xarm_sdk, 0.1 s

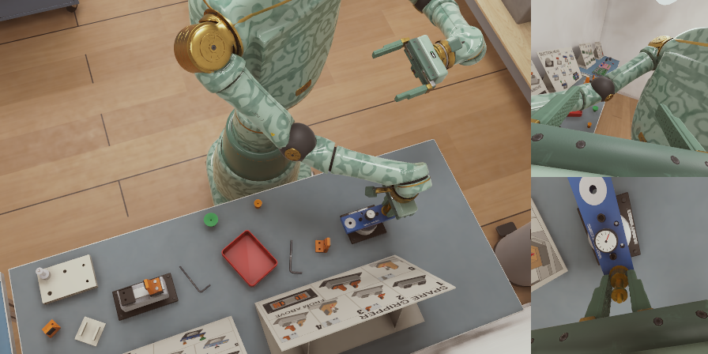R 525 -29 971, 0 0 -100, -89 45 0, 23. L 326 65 1300, -37 -93 -7, -93 36 9, 110. Base. Camera 586 -659 2288, -25 31 -92, 69 72 5
right.set_servo_cartesian([525.3, -28.8, 971.3, -179.9, 0.0, -116.8])
right.set_gripper_position(181)
left.set_servo_cartesian([326.1, 64.9, 1299.5, 128.2, -83.6, -59.6])
left.set_gripper_position(850)
base.move(0.0, 0.0, 0.0)

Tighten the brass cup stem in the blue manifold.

right.set_servo_cartesian([526.1, -27.8, 971.9, -179.9, 0.0, -144.1])
right.set_gripper_position(104)
left.set_servo_cartesian([326.4, 65.1, 1299.4, 128.3, -83.6, -59.7])
